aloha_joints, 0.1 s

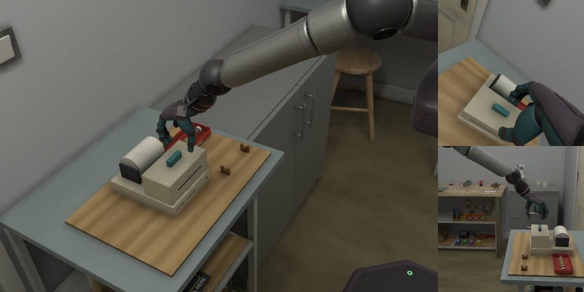R joints -63 70 -44 71 36 22 21, 614 383 1024, 0 0 -100, 100 6 0, 52, tips 15 13 124, 24 80 125, 6 80 125, -10 41 61, -22 40 56. Torso joints 883. Camera -15 1057 1732, 47 -63 -62, -82 -57 -5
[-1.104, 1.225, -0.773, 1.236, 0.629, 0.386, 0.362, 0.54, 0.015, 0.013, 0.124, 0.024, 0.080, 0.125, 0.006, 0.080, 0.125, -0.010, 0.041, 0.061, -0.022, 0.040, 0.056, 0.883]

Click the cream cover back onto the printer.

[-1.228, 1.109, -0.803, 1.422, 0.621, 0.361, 0.364, 0.56, 0.015, 0.012, 0.124, 0.024, 0.081, 0.125, 0.006, 0.081, 0.125, -0.010, 0.042, 0.064, -0.022, 0.040, 0.058, 0.882]
